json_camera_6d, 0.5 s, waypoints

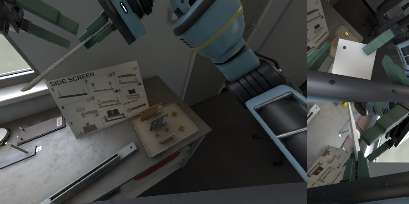R -148 -139 257, -84 48 24, -52 -63 -58, 4. L -190 -145 250, 71 20 68, 67 13 -74, 108. Base. Head -4 47. Camera 559, 0 -69 -73
{"right": {"position": [-0.148, -0.139, 0.257], "rotation": [0.129, 0.609, -0.783, -0.523, -0.628, -0.575], "gripper": 0.004}, "left": {"position": [-0.190, -0.145, 0.250], "rotation": [0.231, -0.972, 0.043, 0.666, 0.125, -0.736], "gripper": 0.108}, "base": [0.000, 0.000, 0.000], "head": [-0.075, 0.814]}

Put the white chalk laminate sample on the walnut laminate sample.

{"right": {"position": [-0.147, -0.140, 0.256], "rotation": [0.130, 0.608, -0.783, -0.522, -0.630, -0.575], "gripper": 0.000}, "left": {"position": [-0.177, -0.139, 0.265], "rotation": [0.235, -0.971, 0.042, 0.661, 0.128, -0.739], "gripper": 0.108}, "base": [0.000, 0.000, 0.000], "head": [-0.075, 0.814]}
